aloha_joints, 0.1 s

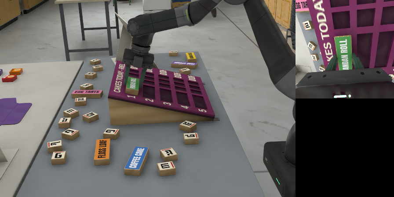R joints 23 41 63 7 62 -116, 625 -288 927, 26 0 -97, -97 0 -26, 45. Torso joints 346. Base. Camera 547 1097 1424, 2 -93 -38, -100 0 -5
[0.405, 0.708, 1.102, 0.116, 1.090, -2.019, 0.41, 0.346, 0.000, 0.000, 0.000]

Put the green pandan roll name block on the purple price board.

[0.403, 0.713, 1.107, 0.116, 1.081, -2.018, 0.31, 0.346, 0.000, 0.000, 0.000]
